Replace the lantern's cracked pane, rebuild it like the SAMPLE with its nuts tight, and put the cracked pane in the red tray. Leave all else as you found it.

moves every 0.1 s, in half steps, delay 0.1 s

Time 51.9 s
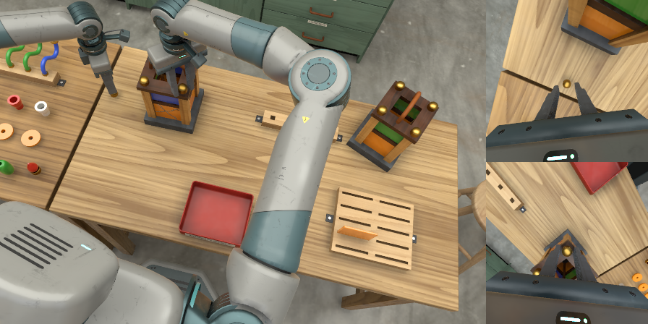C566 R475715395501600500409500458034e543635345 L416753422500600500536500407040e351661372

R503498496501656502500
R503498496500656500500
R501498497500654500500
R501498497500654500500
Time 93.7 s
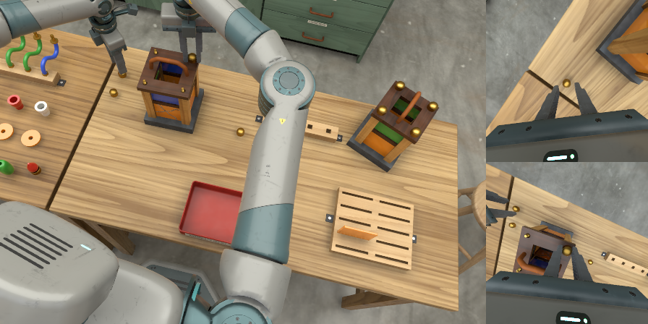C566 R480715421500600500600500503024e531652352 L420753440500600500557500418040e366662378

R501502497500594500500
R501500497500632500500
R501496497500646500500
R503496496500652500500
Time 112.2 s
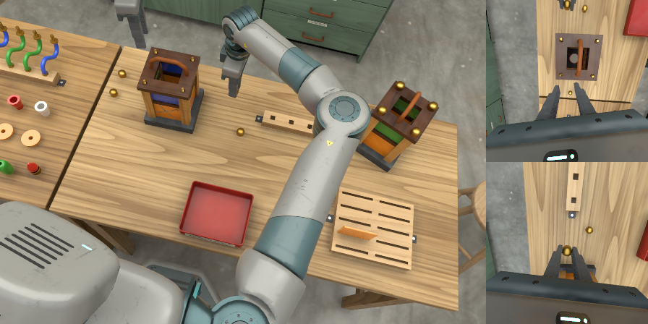C566 R513743411500600499453499412024e561663342 L454697418500600500493500400037e380631375

R547590483502610499500 L585518442500528500500
R536578486500586500500 L550522461
R524570490500562500500
R517564494500540500500
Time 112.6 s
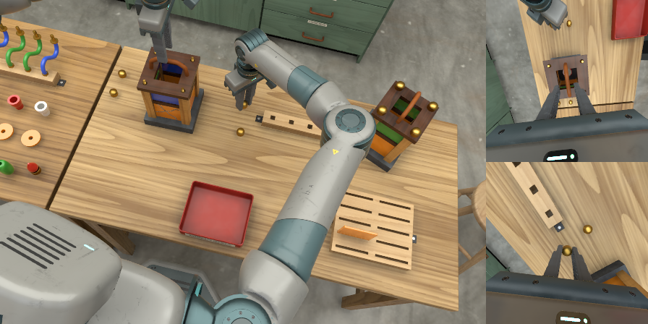C566 R519755409500600500418499443024e565668340 L465699411499600500482500402037e386632375

R509556495502524499500
R504540496502514499500
hold
L499498498
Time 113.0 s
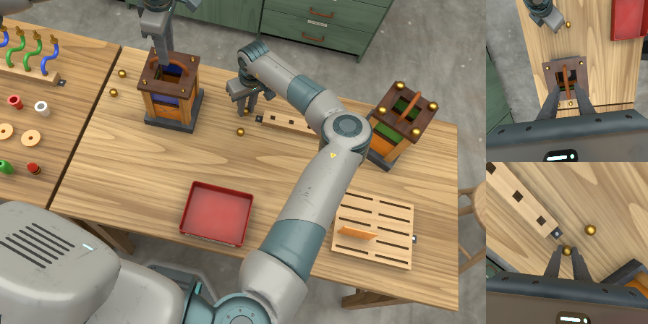C566 R521764409500600500410500456024e565674339 L465700410500600500481500402037e387632375

hold
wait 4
L497500499
hold
hold
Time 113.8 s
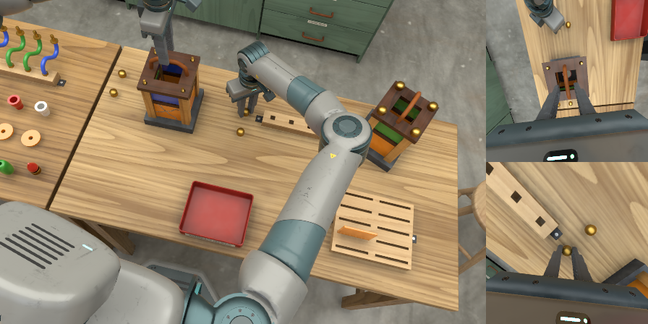C566 R521764409500600500410500456024e566674339 L465700411500600500481500402037e387632376

R499502498500500500516 L498522496
L498544496
R499500498 L496560497
R499492498 L496558497e503532510
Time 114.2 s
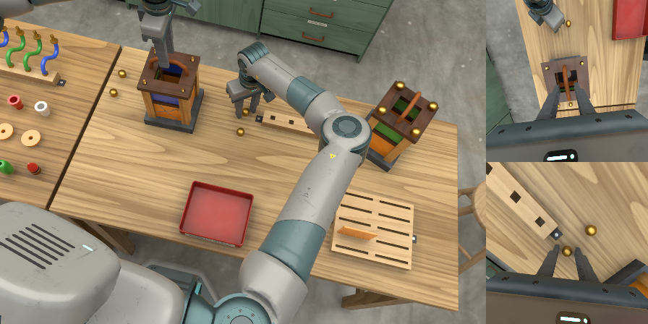C566 R521764409500600500410500456040e565675339 L465704411500600500481500402037e387634376

R499470498 L498542496e503520505
R498446496 L499522498500500500463
R498432496
R499434498
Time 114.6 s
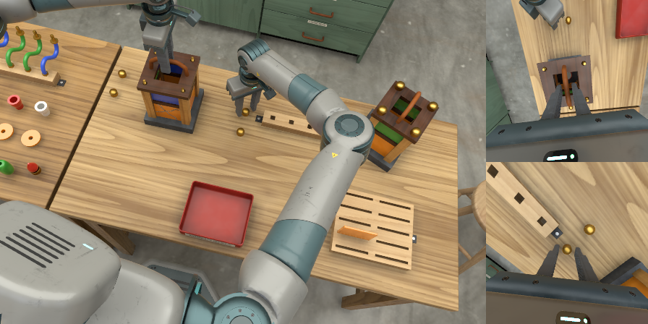C566 R521760409500600500410500456040e566673339 L465711411500600500481500402012e386637377

R499452498
hold
hold
hold
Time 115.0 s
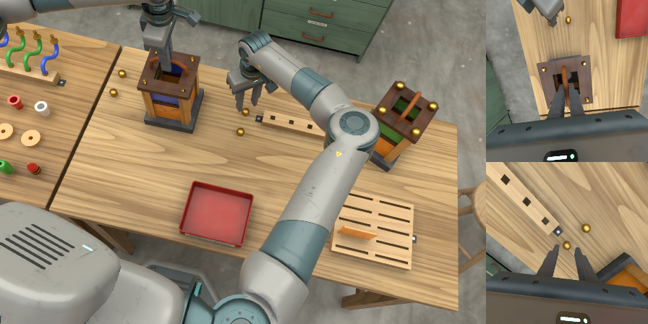C566 R521753409500600500410500456040e567668339 L465711411500600500481500402011e387637377

hold
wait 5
R497498499
hold
hold
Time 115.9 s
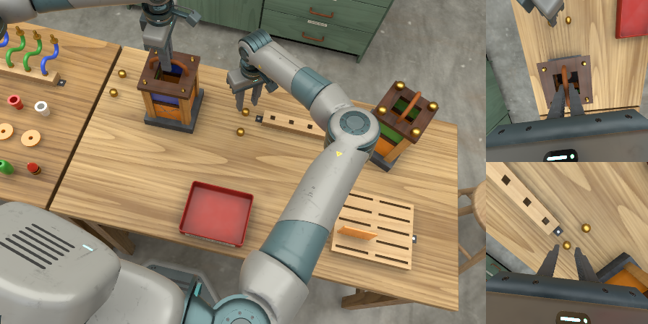C566 R521753409500600500410500456040e567668339 L465711411500600500481500402011e387637377

hold
L499466498
L495434494
L476414479502502499500
